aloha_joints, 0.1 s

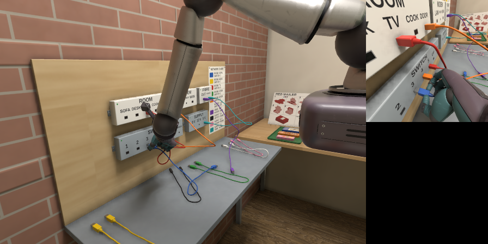R joints -20 69 -6 88 78 -39 32, 670 27 981, 67 9 -74, 11 -99 -2, 3, tips 18 35 107, 18 60 109, 7 45 63, -10 43 56, -22 42 51. Torso joints 908. Base. Camera 80 568 1278, 61 -76 -24, -79 -62 -4
[-0.345, 1.207, -0.111, 1.543, 1.361, -0.683, 0.555, 0.03, 0.018, 0.035, 0.107, 0.018, 0.060, 0.109, 0.007, 0.045, 0.063, -0.010, 0.043, 0.056, -0.022, 0.042, 0.051, 0.908, 0.000, 0.000, 0.000]

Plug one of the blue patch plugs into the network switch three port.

[-0.316, 1.199, -0.051, 1.469, 1.597, -0.733, 0.297, 0.00, 0.022, 0.061, 0.088, 0.024, 0.034, 0.089, 0.007, 0.045, 0.063, -0.010, 0.043, 0.056, -0.022, 0.042, 0.051, 0.908, 0.000, 0.000, 0.000]
